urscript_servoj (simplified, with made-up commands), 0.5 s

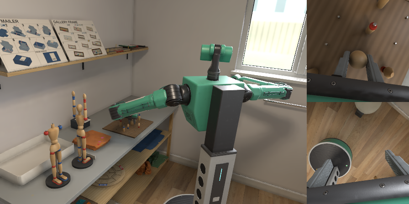R joints 23 86 -21 123 -92 93 -146, 420 -457 279, 0 0 -100, 0 -100 0, 110. L joints 47 52 -65 84 66 -53 1, 671 357 41, 36 -19 -91, -47 -88 0, 33. Torso joints 701. Base. Camera -1159 783 927, 89 -30 -34, -30 -95 6
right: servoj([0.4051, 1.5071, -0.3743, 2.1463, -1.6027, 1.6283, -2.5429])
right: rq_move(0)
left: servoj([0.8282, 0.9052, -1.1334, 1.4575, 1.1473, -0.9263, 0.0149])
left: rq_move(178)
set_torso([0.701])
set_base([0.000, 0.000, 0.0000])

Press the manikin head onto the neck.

right: servoj([0.4044, 1.5088, -0.3742, 2.1473, -1.6019, 1.6268, -2.5426])
left: servoj([0.8439, 1.0579, -1.1052, 1.6849, 1.1534, -1.0971, 0.1918])
left: rq_move(254)
set_base([0.000, 0.000, -0.0001])
